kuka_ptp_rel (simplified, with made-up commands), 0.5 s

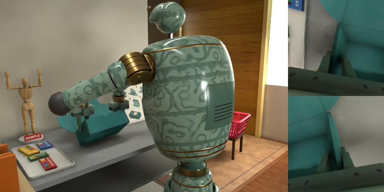R joints 100 -2 -113 74 117 -80 99, 499 47 820, 3 -1 -100, -1 -100 1, 28. L joints 62 47 -60 101 101 -114 83, 505 269 825, 5 1 -100, 0 -100 -1, 28. Torso joints 272. Base. Camera -623 766 1209, 77 -62 -18, -63 -78 -2

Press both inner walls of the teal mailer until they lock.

R: PTP_REL {A1 -2.83, A2 -0.90, A3 -0.66, A4 -2.86, A5 -1.91, A6 1.30, A7 -1.58}
R: GRIP(24.2)
L: PTP_REL {A1 -2.51, A2 -1.11, A3 0.21, A4 -2.30, A5 -4.02, A6 3.26, A7 -2.96}
L: GRIP(24.2)
